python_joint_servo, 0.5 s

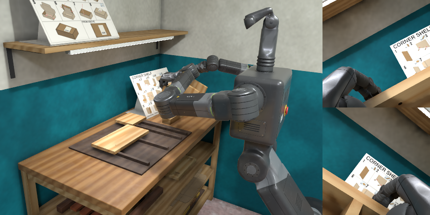R joints 48 78 -39 114 49 -49 45, 529 -384 271, 42 5 -91, 91 -4 42, 9, tips 14 36 123, 22 60 125, 6 60 125, -10 43 56, -22 42 51. L joints 77 -7 -73 85 14 -84 81, 536 -193 271, 40 -23 -89, -91 3 -42, 9, tips 15 -36 123, 24 -60 125, 6 -60 125, -10 -43 56, -22 -42 51. Torso joints 314. Base. Camera -175 1117 689, 46 -82 -34, -87 -50 3
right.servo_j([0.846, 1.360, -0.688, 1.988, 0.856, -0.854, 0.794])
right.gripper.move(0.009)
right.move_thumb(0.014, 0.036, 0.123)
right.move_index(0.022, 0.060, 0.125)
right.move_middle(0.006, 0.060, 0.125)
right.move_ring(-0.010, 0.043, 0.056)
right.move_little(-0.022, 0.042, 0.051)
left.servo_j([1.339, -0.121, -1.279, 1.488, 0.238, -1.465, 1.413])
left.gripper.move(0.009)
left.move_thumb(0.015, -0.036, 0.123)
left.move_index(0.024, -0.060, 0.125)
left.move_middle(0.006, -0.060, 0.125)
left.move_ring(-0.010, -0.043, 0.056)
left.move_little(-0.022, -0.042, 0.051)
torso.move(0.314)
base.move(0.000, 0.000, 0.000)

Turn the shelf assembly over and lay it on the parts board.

right.servo_j([0.966, 1.142, -0.735, 2.062, 0.806, -1.202, 0.857])
right.gripper.move(0.000)
right.move_thumb(0.022, 0.083, 0.091)
right.move_index(0.019, 0.033, 0.111)
right.move_middle(0.004, 0.033, 0.108)
right.move_ring(-0.011, 0.044, 0.055)
left.servo_j([1.343, 0.104, -1.252, 1.692, 0.441, -1.506, 1.399])
left.gripper.move(0.000)
left.move_thumb(0.021, -0.082, 0.093)
left.move_index(0.019, -0.031, 0.110)
left.move_middle(0.004, -0.032, 0.108)
torso.move(0.315)
